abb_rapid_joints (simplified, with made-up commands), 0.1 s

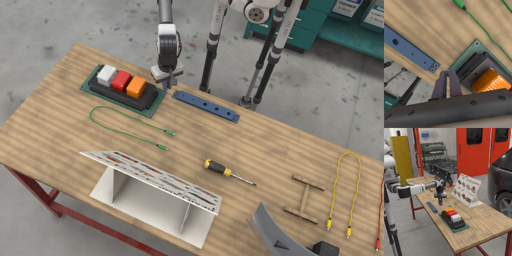R joints 99 99 -91 117 -82 86 -24, 568 -286 98, -1 0 -100, 66 -75 -1, 8. Torso joints 671. Base. Camera 1334 -111 1106, -52 -4 -86, -20 98 8
MoveAbsJ [99.3,98.7,-90.7,116.7,-82.5,86.2,-24.0], v10, fine, tool0;
g_MoveTo 8.1;
Set_torso [670.8];
Set_base [0.0,0.0,0.0];

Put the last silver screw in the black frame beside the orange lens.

MoveAbsJ [99.1,98.3,-90.3,113.4,-82.5,87.1,-36.0], v150, fine, tool0;
g_MoveTo 6.8;
